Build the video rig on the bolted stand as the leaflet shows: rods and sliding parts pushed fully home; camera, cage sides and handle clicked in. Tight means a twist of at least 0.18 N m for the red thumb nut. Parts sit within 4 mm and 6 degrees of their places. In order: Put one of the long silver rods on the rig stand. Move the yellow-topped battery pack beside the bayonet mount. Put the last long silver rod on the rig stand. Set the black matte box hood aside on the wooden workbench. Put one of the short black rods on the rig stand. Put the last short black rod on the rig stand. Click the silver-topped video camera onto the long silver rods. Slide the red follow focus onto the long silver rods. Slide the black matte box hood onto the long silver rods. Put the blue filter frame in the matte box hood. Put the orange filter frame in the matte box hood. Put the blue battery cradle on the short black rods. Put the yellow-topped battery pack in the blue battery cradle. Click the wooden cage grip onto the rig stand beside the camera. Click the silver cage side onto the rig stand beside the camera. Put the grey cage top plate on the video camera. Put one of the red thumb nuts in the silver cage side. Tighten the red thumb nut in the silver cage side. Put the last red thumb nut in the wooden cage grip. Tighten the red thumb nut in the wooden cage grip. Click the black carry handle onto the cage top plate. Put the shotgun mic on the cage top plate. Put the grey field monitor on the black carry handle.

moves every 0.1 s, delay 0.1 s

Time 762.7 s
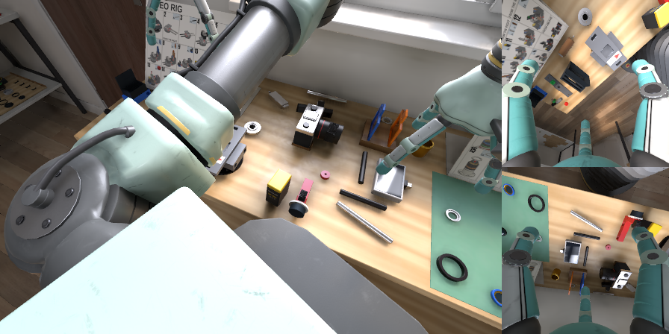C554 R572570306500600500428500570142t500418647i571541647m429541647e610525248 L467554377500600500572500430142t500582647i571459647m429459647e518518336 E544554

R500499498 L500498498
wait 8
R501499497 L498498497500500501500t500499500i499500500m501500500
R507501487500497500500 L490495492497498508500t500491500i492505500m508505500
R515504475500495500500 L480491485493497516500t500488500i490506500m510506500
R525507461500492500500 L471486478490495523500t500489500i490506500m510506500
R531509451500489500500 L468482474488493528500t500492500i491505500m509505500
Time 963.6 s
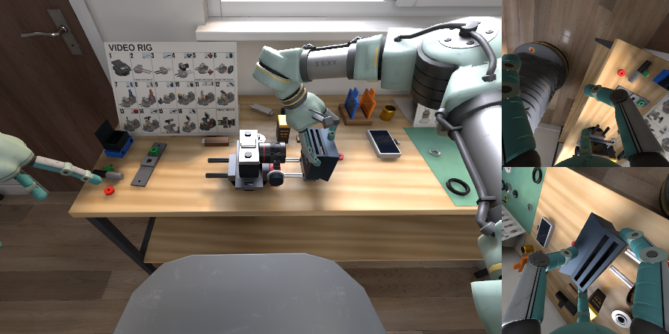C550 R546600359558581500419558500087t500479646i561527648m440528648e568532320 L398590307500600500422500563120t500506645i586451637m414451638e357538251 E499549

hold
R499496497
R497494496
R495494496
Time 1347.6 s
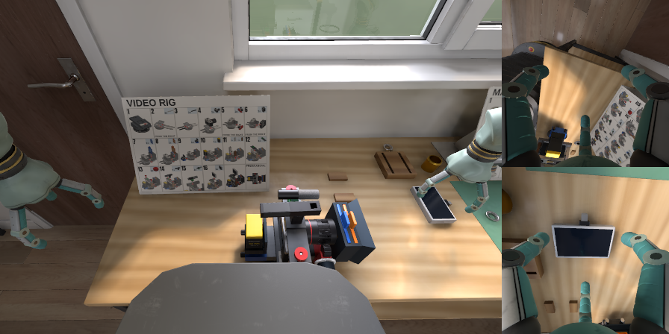C549 R640634342502600497454498411117t500433646i558534647m443533647e632555276 L399605309500600500423500564119t500567646i558466647m442466647e356550252 E499549

R512498498
hold
hold
hold
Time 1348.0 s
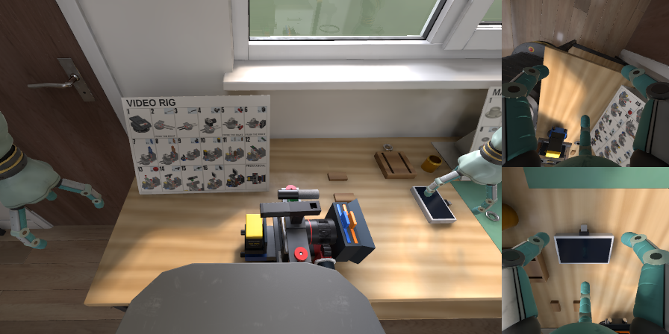C549 R644634341500600500451500413117t500433646i558534647m443533647e633555274 L399605309500600500423500564119t500567646i558466647m442466647e356550252 E499549

hold
hold
L500499499
R498498500
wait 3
R496499500500512500500
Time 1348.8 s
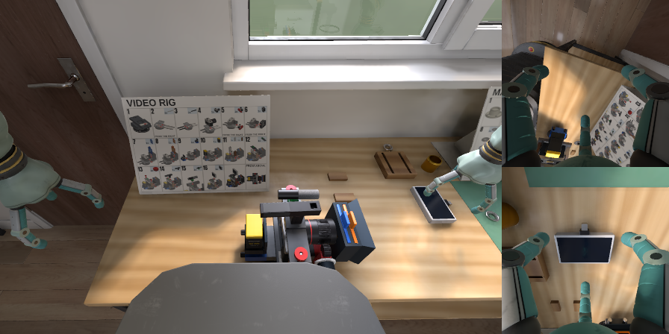C549 R643634342500600500451500413117t500433646i558534647m443533647e633555274 L399605309500600500423500564119t500567646i558466647m442466647e356550252 E499549

R492499500500524500500
R488499500500538500500
R487499499500546500500
R486498499500551500500
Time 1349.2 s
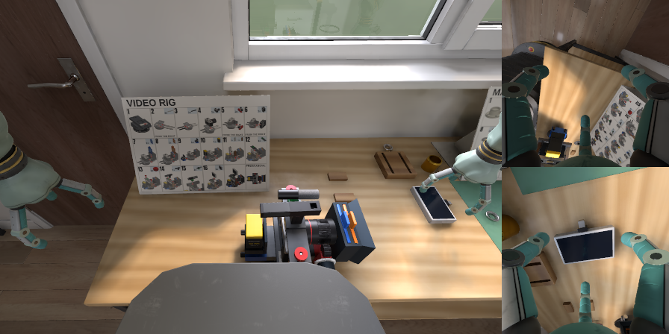C549 R641634342500600500432500426117t500433646i558534647m443533647e633556274 L399605309500600500423500564119t500567646i558466647m442466647e356550252 E499549

R486498500500551500500
R487499500500546500500
R489499500500538500500
R493499500500525500500
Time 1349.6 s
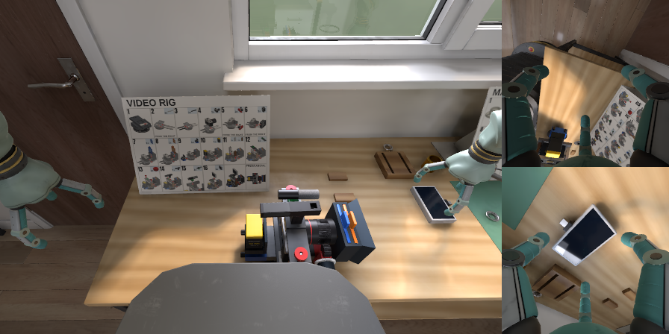C549 R637634342500600500403500478117t500433646i558534647m443533647e633557274 L399605309500600500423500564119t500567646i558466647m442466647e356550252 E499549

hold
hold
hold
hold
